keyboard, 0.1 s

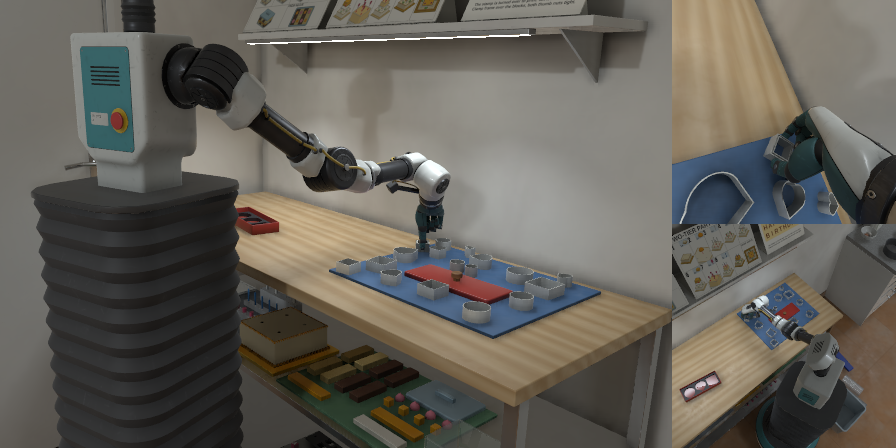R 244 468 1657, 0 100 0, 11 0 99, 19, tips 15 24 124, 15 72 125, 6 44 67, -10 41 59, -22 41 54. Base. Camera 500, 0 25 97, 100 -1 0

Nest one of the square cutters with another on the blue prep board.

> z3 thumb 0 -1 0 index 0 2 0
